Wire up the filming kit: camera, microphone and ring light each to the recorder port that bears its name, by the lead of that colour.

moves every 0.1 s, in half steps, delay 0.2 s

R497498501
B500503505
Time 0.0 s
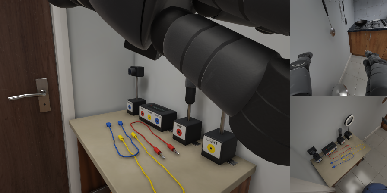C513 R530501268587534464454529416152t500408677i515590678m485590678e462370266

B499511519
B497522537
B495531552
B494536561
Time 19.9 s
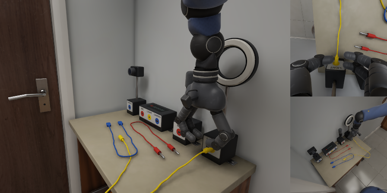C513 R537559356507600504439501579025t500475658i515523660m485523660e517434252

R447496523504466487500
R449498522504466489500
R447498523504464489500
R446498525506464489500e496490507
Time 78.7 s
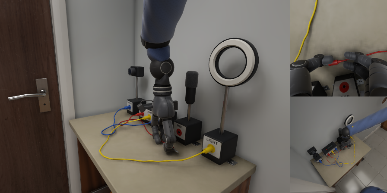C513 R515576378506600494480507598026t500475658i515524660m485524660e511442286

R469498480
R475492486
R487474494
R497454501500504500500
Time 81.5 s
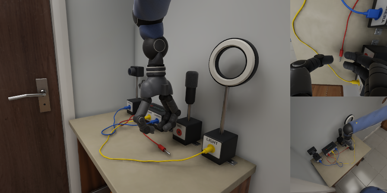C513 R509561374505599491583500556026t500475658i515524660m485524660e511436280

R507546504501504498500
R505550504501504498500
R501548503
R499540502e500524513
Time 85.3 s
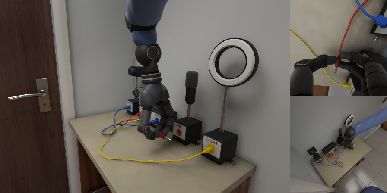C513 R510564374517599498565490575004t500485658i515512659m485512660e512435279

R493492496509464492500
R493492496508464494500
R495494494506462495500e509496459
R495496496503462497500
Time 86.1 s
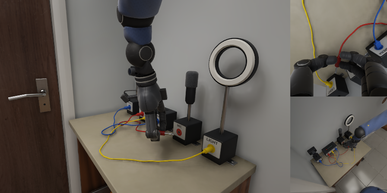C513 R509563373522596518515479597004t500485658i515512659m485512660e514432264

R496502499496462501500
R496502499493464502500
R496504499489464501500
R500506500489464501500
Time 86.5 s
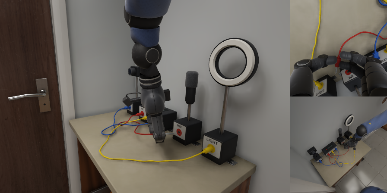C513 R509564373515597521488481597004t500485658i515512659m485512660e515431260

R499506502487464500500e493494527
R499508502488464498500
R499506502489464496500
R501508503487466496500
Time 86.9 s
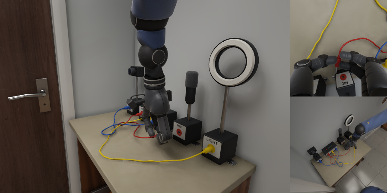C513 R509566372509598517462488592004t500485658i515512659m485512660e514430263

R508506507487468496500e486490544
R513506512489470496500e486492544
R521502519492480498500e491500535
R524500518496490499500e494504525
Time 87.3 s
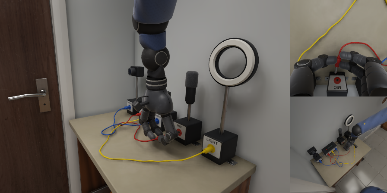C513 R510568373508599510440497580004t500485658i515512659m485512660e512428270

R517498512e498506512
R505496506501500498500
R497496501
hold
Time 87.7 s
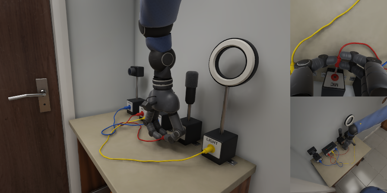C513 R515569376507599507432500574004t500485658i515512659m485512660e510427276

Rt500512493i500491495m500488494
R499498504t500515491i500489494m500486493
R504498508i500488494
R506496508t500516490m500485492
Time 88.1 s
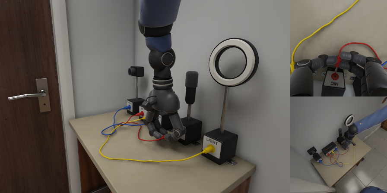C513 R515568376508599507433500574004t500485658i515512659m485512660e510427276

R506496508500498500500
R506496506i500488493
R506498506
R506498506
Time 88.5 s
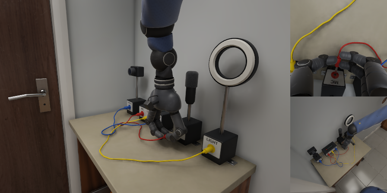C513 R516568378508599507432500574004t500485658i515511659m485512660e510428277

R506498508
R506496506
R506496506
R506496506
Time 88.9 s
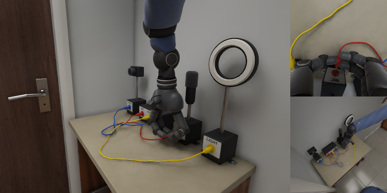C513 R518569379508599507432500573004t500485658i515511659m485512660e510428278

R506498508
R506496506
R508496507
R510496509
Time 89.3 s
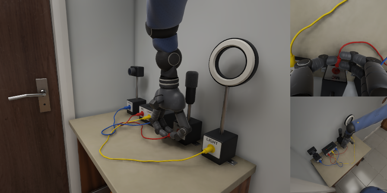C513 R520569380508599507432500573004t500485658i515511659m485511660e510429279

R510498509e505520506
R508496509e508528501
R510496509e508530501
R513496511
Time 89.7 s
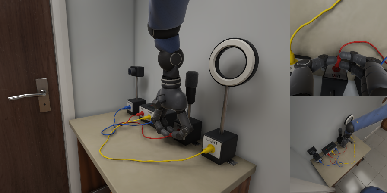C513 R522569381508599507432500573004t500485658i515511659m485511660e510430279

R515496513
R513498512
R512496510
R512496510
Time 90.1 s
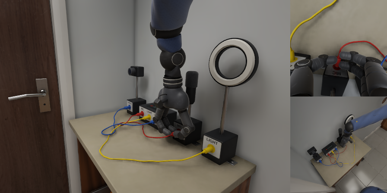C513 R523568383508599507432500573004t500485658i515511659m485511660e511433279

R515496511
R519496514
R520496517
R499500502
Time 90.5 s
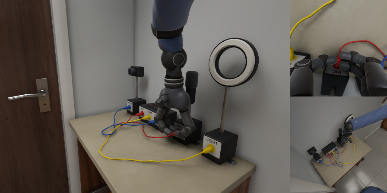C513 R524568383508599507432500573004t500485658i515511659m485511660e511434280

R497498501
hold
hold
hold
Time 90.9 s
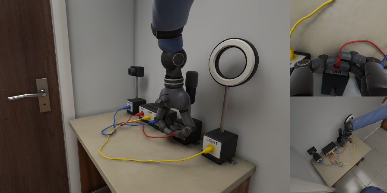C513 R524568383508599508432500574004t500485658i515511659m485511660e511434280

hold
R497496501
hold
hold
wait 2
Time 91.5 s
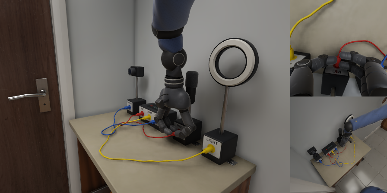C513 R524568383508599507432500573004t500485658i515511659m485511660e511434279

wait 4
Rt500515490i500489494m500486492
Rt500508494i500496497m500494495
R499496502t500498499i500505500m500504499
Rt500493501i500509501m500509500
Rt500492501i500509501m500510500
Rt500493501m500509501
Rt500498500m500507501
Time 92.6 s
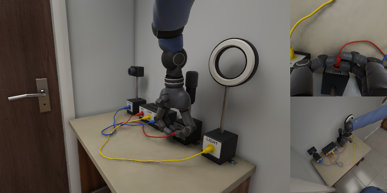C513 R524568383508599507432500573009t500483658i515515659m485514659e511434279

hold
Ri500499500
Ri500499500
R494488498t500498500i500501500m500503500
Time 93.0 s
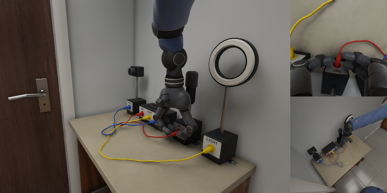C513 R525568384508599507432500573022t500477659i515521660m485523660e511434279

R487468494i500502500
R475446486501500498500t500493500i500508500m500506500
R458428474506500495500t500487502i500515503m500512503
R444420464509500492500t500484508i500518509m500514509e501450437
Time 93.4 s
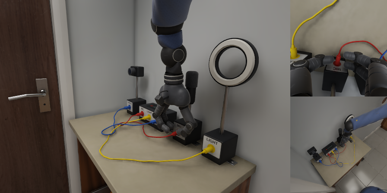C513 R523564383508599508432500573025t500476659i515522660m485526660e511432278

R437420455512500489500e499448429
R431424453514500490500e498452426
R430430455514502490500e498460428
R439440460512502489500e496466440
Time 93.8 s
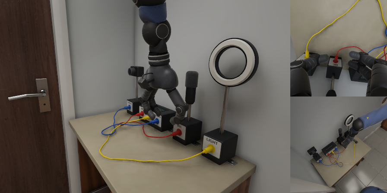C513 R512548375515598515432499573057t500460666i515540668m485540668e511421265

R451452468509500492500e495476455
R467466479506500495500e498484468
R482484490503500499500
Rt500499500
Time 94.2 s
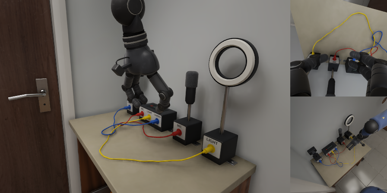C513 R501537367522595524432497573059t500459667i515541669m485540669e510413253

hold
Rt500499501
hold
hold
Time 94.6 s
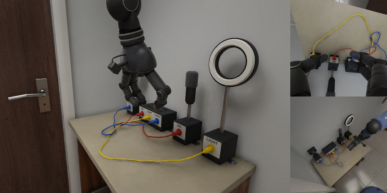C513 R500536366522594524432497574060t500458667i515541669m485540669e509412251

hold
hold
hold
hold
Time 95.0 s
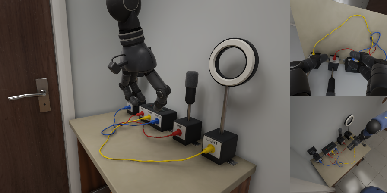C513 R500536366522594524432497574060t500458668i515541669m485540669e509412251

hold
hold
hold
hold
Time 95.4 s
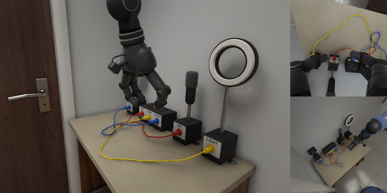C513 R500536366522594524432497574060t500458668i515541669m485540669e509412251

done
